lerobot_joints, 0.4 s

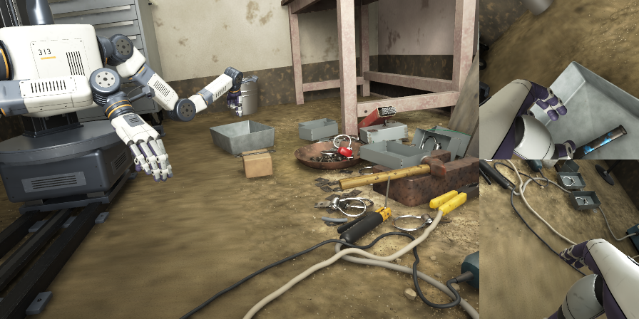R joints 74 26 -86 94 -139 75 -107, 618 -55 223, 0 0 -100, 100 0 0, 96, tips 15 -12 123, 21 106 124, 4 106 125, -13 107 122, -28 104 102. L joints 8 35 82 76 -32 -88 49, 71 823 163, 0 1 -100, 74 -67 0, 37, tips 15 -21 124, 24 -73 126, 6 -73 125, -10 -41 66, -21 -38 59. Torso joints 19. Base. Camera 1332 -478 460, -68 68 -28, 73 68 -12
{"right_j1.pos": 74.1, "right_j2.pos": 26.2, "right_j3.pos": -86.1, "right_j4.pos": 93.6, "right_j5.pos": -139.5, "right_j6.pos": 74.8, "right_j7.pos": -107.1, "right_grip.pos": 100, "right_thumb_x.pos": 14.9, "right_thumb_y.pos": -12.0, "right_thumb_z.pos": 123.1, "right_index_x.pos": 21.1, "right_index_y.pos": 105.6, "right_index_z.pos": 124.2, "right_middle_x.pos": 3.9, "right_middle_y.pos": 106.3, "right_middle_z.pos": 125.3, "right_ring_x.pos": -12.5, "right_ring_y.pos": 106.7, "right_ring_z.pos": 121.6, "right_little_x.pos": -28.2, "right_little_y.pos": 104.4, "right_little_z.pos": 102.2, "left_j1.pos": 7.7, "left_j2.pos": 35.4, "left_j3.pos": 81.8, "left_j4.pos": 75.8, "left_j5.pos": -32.2, "left_j6.pos": -87.7, "left_j7.pos": 48.6, "left_grip.pos": 38, "left_thumb_x.pos": 15.2, "left_thumb_y.pos": -20.9, "left_thumb_z.pos": 124.3, "left_index_x.pos": 23.8, "left_index_y.pos": -72.6, "left_index_z.pos": 125.7, "left_middle_x.pos": 6.4, "left_middle_y.pos": -72.5, "left_middle_z.pos": 125.4, "left_ring_x.pos": -10.1, "left_ring_y.pos": -40.6, "left_ring_z.pos": 66.0, "left_little_x.pos": -21.4, "left_little_y.pos": -38.5, "left_little_z.pos": 59.1, "t1.pos": 19.5, "forward.pos": 0.0, "left.pos": 0.0, "turn_left.pos": 0.0}

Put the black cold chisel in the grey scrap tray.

{"right_j1.pos": 74.1, "right_j2.pos": 26.2, "right_j3.pos": -86.1, "right_j4.pos": 93.6, "right_j5.pos": -139.5, "right_j6.pos": 74.8, "right_j7.pos": -107.1, "right_grip.pos": 100, "right_thumb_x.pos": 14.9, "right_thumb_y.pos": -12.0, "right_thumb_z.pos": 123.1, "right_index_x.pos": 21.1, "right_index_y.pos": 105.6, "right_index_z.pos": 124.3, "right_middle_x.pos": 3.9, "right_middle_y.pos": 106.3, "right_middle_z.pos": 125.3, "right_ring_x.pos": -12.6, "right_ring_y.pos": 106.7, "right_ring_z.pos": 121.6, "right_little_x.pos": -28.2, "right_little_y.pos": 104.3, "right_little_z.pos": 102.2, "left_j1.pos": 7.9, "left_j2.pos": 36.1, "left_j3.pos": 81.7, "left_j4.pos": 76.5, "left_j5.pos": -32.2, "left_j6.pos": -89.0, "left_j7.pos": 47.8, "left_grip.pos": 39, "left_thumb_x.pos": 15.2, "left_thumb_y.pos": -21.0, "left_thumb_z.pos": 124.3, "left_index_x.pos": 23.8, "left_index_y.pos": -72.6, "left_index_z.pos": 125.8, "left_middle_x.pos": 5.8, "left_middle_y.pos": -73.5, "left_middle_z.pos": 125.4, "left_ring_x.pos": -10.1, "left_ring_y.pos": -40.7, "left_ring_z.pos": 66.0, "left_little_x.pos": -20.9, "left_little_y.pos": -38.6, "left_little_z.pos": 59.1, "t1.pos": 19.5, "forward.pos": 0.1, "left.pos": -0.1, "turn_left.pos": 0.0}
